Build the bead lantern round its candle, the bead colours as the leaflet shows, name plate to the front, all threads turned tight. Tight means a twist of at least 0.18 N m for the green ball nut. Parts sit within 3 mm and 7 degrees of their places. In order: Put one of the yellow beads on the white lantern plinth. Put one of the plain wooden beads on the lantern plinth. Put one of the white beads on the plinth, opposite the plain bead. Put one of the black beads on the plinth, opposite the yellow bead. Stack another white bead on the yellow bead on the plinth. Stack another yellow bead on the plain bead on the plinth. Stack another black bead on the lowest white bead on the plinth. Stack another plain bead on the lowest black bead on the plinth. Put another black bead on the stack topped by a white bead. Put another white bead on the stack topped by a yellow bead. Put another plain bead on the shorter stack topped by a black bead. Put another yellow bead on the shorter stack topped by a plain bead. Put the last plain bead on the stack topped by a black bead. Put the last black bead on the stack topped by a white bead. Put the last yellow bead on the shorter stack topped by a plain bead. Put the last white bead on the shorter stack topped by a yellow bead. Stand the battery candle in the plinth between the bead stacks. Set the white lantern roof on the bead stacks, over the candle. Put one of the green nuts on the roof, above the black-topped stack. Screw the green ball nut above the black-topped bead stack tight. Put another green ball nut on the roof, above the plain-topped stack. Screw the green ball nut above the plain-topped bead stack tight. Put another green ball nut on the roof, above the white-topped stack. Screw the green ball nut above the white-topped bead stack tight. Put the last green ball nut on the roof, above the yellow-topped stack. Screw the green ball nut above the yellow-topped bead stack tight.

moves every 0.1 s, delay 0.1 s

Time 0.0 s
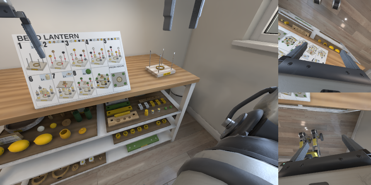C536 R529506334500600500580500561110e581478292 L423520308500600500421500439110e423481238 E463536

hold
E507500
E525498
E552497
E581495
E609493
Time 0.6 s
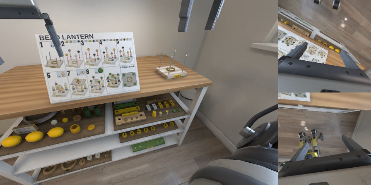C536 R548506326500600500589500545110e592478276 L440521321500600500411500455110e426481252 E473535

E632492
E649491
E659490
E662490
E658490
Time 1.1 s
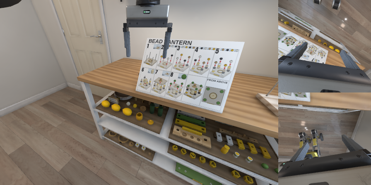C533 R601507270500600499597500476110e601479203 L515522337500600500403500524110e459482294 E514533

E646491
E628492
E603494
E574496
E543497
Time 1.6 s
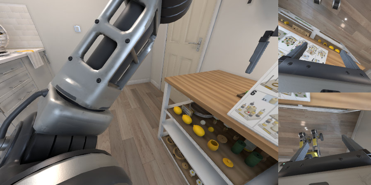C531 R604508191500600500556500417110e559480142 L584523298500600500444500583110e514483303 E556530

hold
hold
hold
hold
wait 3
R500497500e500497500 L500497500e500497500
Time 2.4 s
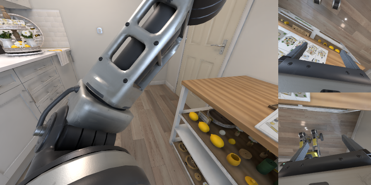C530 R599508180500600500547500412110e550480136 L591523289500600500453500588110e522483301 E562530

R500490500e500490500 L500490500e500490500
R500484500e500484500 L500484500e500484500
R500479500e500480501 L500479500e500481499
R500475500e500478502 L500475500e501480498
R500475500e500478502 L500475500e501480498
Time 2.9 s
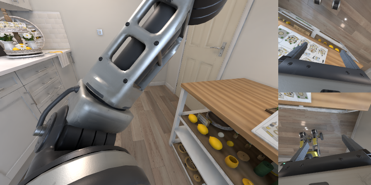C530 R599507180500600500547500412110e549479136 L591521289500600500453500588110e522483300 E562530

R500480500e500480500 L500480500e500480500
R500481500e500480499 L500481500e500480500
R500480500e500480500 L500480500e500480500
R500481500e500481499 L500481500e500480500
R500481500e500480500 L500480500e500480500
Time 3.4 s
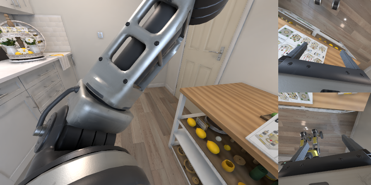C530 R599506180500600500547500412110e549480137 L591521289500600500453500588110e522484300 E562530

R500480500e500480500 L500480500e500480500
R500480500e500480500 L500480500e500480500
R500481500e500481499 L500481500e500480501
R500481500e500480499 L500481500e500480501
R500482500e500480499 L500482500e500480501
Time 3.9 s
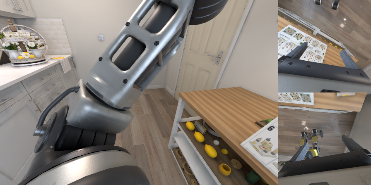C530 R599506180500600500547500412110e549481136 L591521289500600500453500588110e522484300 E562530

R500486500e500482498 L500486500e499480502
R500492500e500488498 L500492500e499487502
R500497500
hold
hold
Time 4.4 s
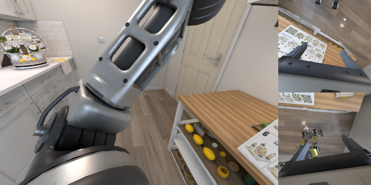C530 R599508180500600500547500412110e549480136 L591523289500600500453500588110e522483301 E562530

hold
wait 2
L500500500499499500500
L500501501498498500500
L500503503496497500500
L499504504494496501500
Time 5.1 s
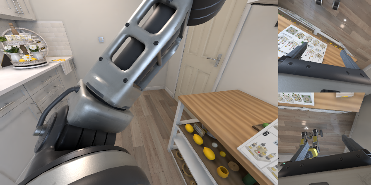C530 R599508181500600500547500412110e549480136 L591523289500600499452501588110e522483302 E562530

L499505504493495501500e500508514
L499506505492493501500e500510518
L498507507490492502500e499512521
L498508509488490502500e497513523
L497509511487489502500e495515525
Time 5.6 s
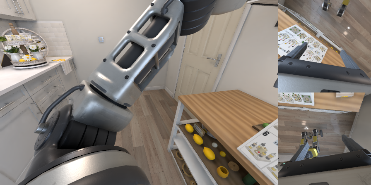C530 R599508181500600500547500412110e549480136 L590527292499598481440514579110e521489313 E562530

L497508512486487503500e494517526
L496508515485486504500e493520527
L495509517484484504500e490523530
L493510520483483505500e487525531
L492509523482482506500e485527530
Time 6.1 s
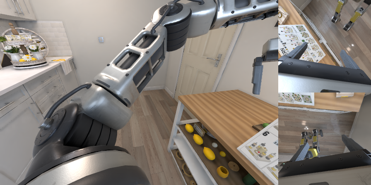C530 R599508180500600500547500412110e549480136 L588531299501590457422528556110e517498325 E562530

L490509526482480507500e482530530
L488510530482479508500e478531529
L486511534481478509500e474533527
L483511537480477510500e470532524
L479511540481476511500e464532521
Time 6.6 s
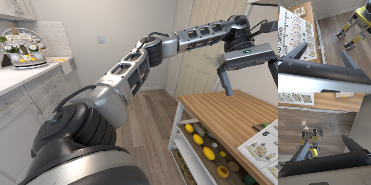C530 R599508181500600500547500412110e549480136 L582537315512571431405528511110e506515341 E562530

L474511543481475511500e462532520
L470511545481474512500e457530516
L465511547482473513500e454526512
L461510548482473514500e451524507
L456508548482473514500e448519502
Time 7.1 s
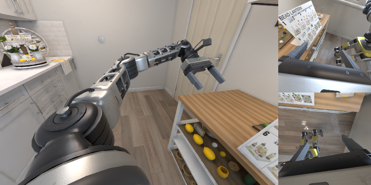C530 R599508180500600500547500412110e549480136 L567542339537549421409500458110e484531351 E562530

Re499500500 L450506546484473514500e447513497
L446503543485473514500e446507492
L443499540485473515500e447500489
L442494536486473515500
L441488531488473515500e451490481
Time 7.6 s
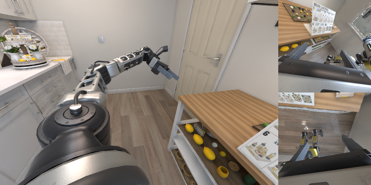C530 R599507180500600500547500412110e549480136 L535544366567540437453457423110e449536347 E562530

Re500498498 L441483525490473514500e454482477
L443477519491474514500e458474473
L446470514492474515500e463468471
L452464507494475514500e470465470
L460462502495477514500e477463468
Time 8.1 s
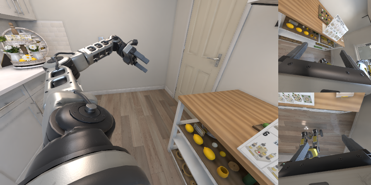C530 R599508180500600500547500412110e549480136 L507534377579549465503438421110e430526335 E562530

L468460497497478514500e485459469
L476459493498478514500e491457468
L482461492498478514500e497457468
L484468496498476514500e503458470
L473484510496470517500
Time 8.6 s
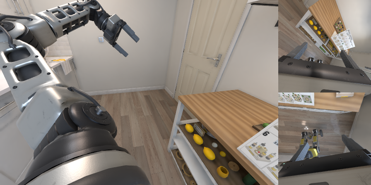C530 R599508181500600499547500412110e549480136 L490512375572569495552442438110e423503318 E562530

L451507528493464518500
L435525537493465516500
L431534533493472513500
L433536524493477511500
L436534516494480511500
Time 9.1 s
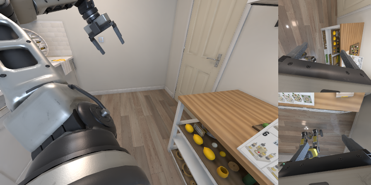C530 R599508180500600500547500412110e549480136 L460519389540589522592461493110e426491309 E562530

L439531509494482511500e501501501
L442529504494484511500e501501501
L445525501495486510500e499502502
L449522498495487509500
L454518495495489509500
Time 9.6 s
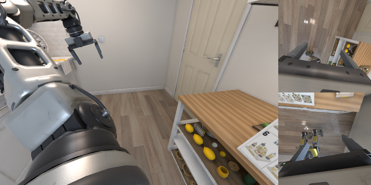C530 R599508181500600500547500412110e549480136 L427534392515597520594480526110e425492310 E562530

L460515493496490509500
L465511492497491508500
L470508492497493506500
L476506493497494505500
L482506495498495504500
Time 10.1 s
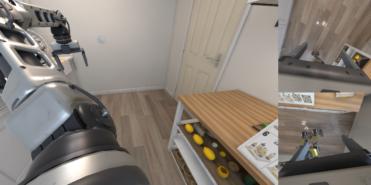C530 R599508181500600500547500412110e549480136 L407541389498599515590495543110e425493311 E562530

L487504496498497503500
L492501497499498502500
L497500499
hold
hold
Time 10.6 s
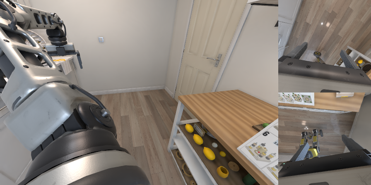C530 R599508181500600500547500412110e549480136 L402542387494599512588500547110e424493311 E562530

B500500499
B501500496
B503500491
B505500485
B506500479
L501500501 B508500474
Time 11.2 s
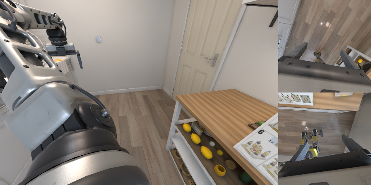C530 R599508180500600500547500412110e549480135 L402542387494599512588500547110e426493312 E562530

R500500499 B510500469
B511499464
B512499459
B514499454
B515500449
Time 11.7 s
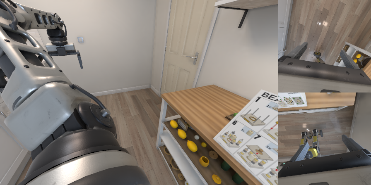C530 R599508180500600500547500412110e549480136 L403542387494599512588500547110e425493311 E562530

R500500500 B516500445
L501500500 B518499441
B519498437
B520499434
B521499431
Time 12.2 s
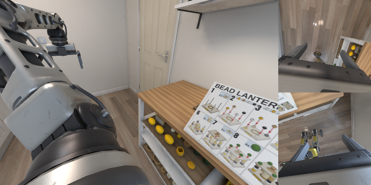C530 R599508180500600500547500412110e548480134 L403542387493599512588500547110e428493313 E562530

B522499427
L501500500 B522498424
B523498423
R500500499 B524498421
B524498419
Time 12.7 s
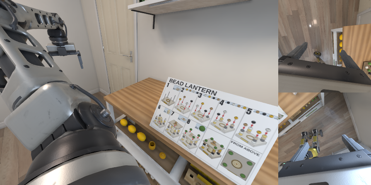C530 R599508180500600500547500412110e548480134 L403542387494599512588500547110e429493314 E562530

B524498417
B525498417
B525498416
B525498416
L500500500 B525498416
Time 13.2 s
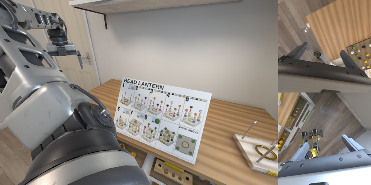C530 R599508180500600500547500412110e548480134 L403542387493599512588500547110e429493314 E562530

B525498417
B525498418
B524499419
B523499421
B523498423
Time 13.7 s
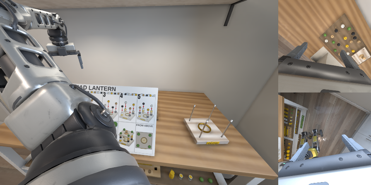C530 R599508180500600500547500412110e548480134 L403542387493599512588500547110e429493314 E562530

B523498425
B522499428
B520499431
L499500500 B519499434
B519499438
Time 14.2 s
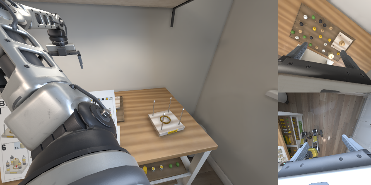C530 R599508180500600500547500412110e549480135 L403542387493599512588500547110e425493311 E562530

B518499442
R500500501 B516499446
L499500499 B515499450
B514499455
B512500459
